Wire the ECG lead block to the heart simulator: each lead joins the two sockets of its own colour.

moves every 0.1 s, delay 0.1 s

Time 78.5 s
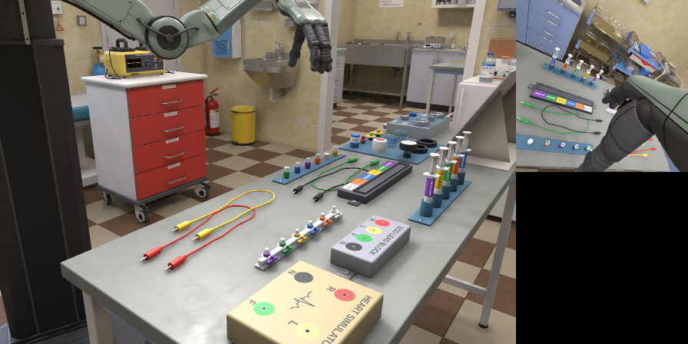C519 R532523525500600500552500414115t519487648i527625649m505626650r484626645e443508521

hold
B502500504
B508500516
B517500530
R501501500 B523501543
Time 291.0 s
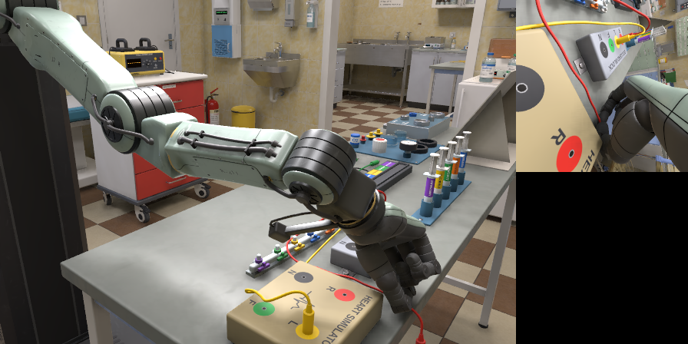C519 R555593373541584465554509584000t522548630i527563631m508552583r487548574e452537419

R499503500m500500496r500501497
R499499500m500500496r500501497
R499494500m500500497r500501497
R499485501m500501497r500501497
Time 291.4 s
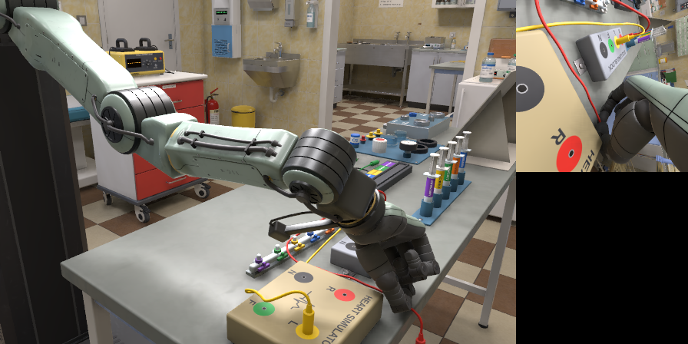C519 R554592373540585465554509584000t522548630i527563631m508553578r487550570e452538419

R498477502t501507496i500493496
R496472503t500505497i499495497m500501499r500501498
R494470503501500500500t501505497r500501499
R492470503503501501500i500494497
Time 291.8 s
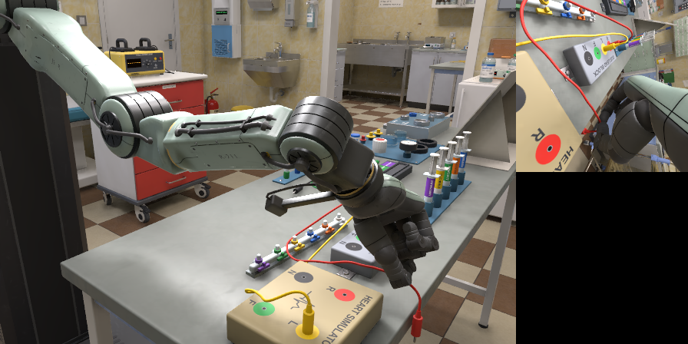C519 R553580374541585465554508584000t521548630i525563631m508554576r487551567e450540419

R489471504503501501500t502507496
R487472505504500500500i501493496
R485474506504500500500t502509495i502492495
R483475506504501501500i502491495
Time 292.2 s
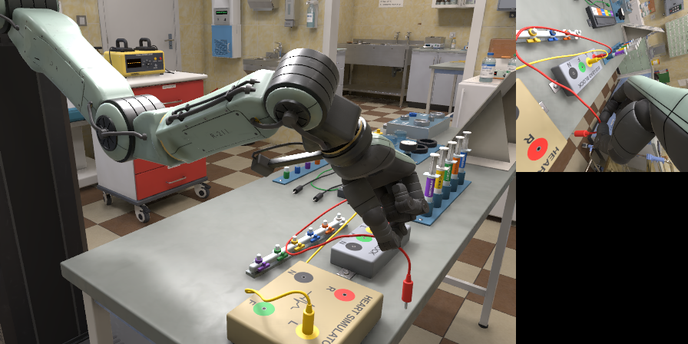C519 R547568377540586469555504584000t521548629i525563631m508554576r487551567e449541419

R481476507504501501500t502510494i502491494
R479478507504501501500
R478481507
R479485506502500500500
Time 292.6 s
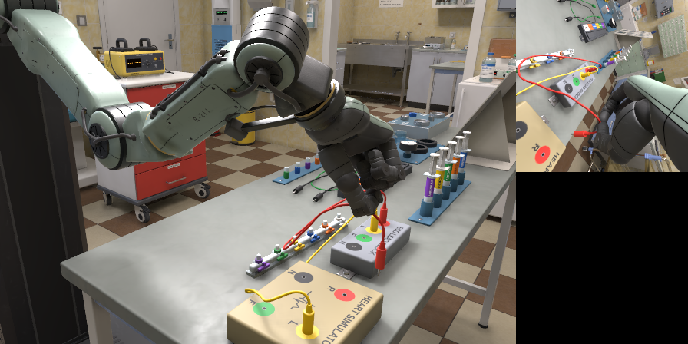C519 R538558380539588473556501583000t522548629i526563631m508554576r487551567e445545418

R481489506
R485493505
R489496503
R492498502t502509495i501492495r500501500
